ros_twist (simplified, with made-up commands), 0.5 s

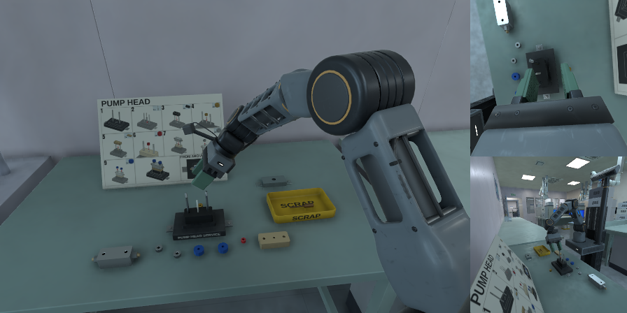R 517 326 143, -3 63 -77, 100 6 1, 42. Base. Camera -86 253 544, 87 -3 -49, -5 -100 -2

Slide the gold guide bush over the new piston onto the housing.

twist: {linear: {x: 0.084, y: 0.030, z: -0.131}, angular: {x: -0.73, y: -0.04, z: -0.01}}
gripper: {position: 0.028}
cmd_vel: {linear: {x: 0.000, y: 0.000}, angular: {z: 0.000}}
